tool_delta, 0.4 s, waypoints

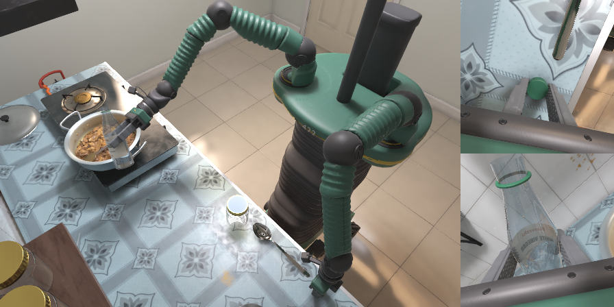R -403 807 722, -67 27 -69, -51 51 69, 60. L 291 1125 339, 0 100 0, 71 0 71, 31. Base. Camera 1905, 0 77 64, 100 1 0

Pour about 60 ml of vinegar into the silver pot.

R540554520496511534495 L501500506500500500490 B500500500
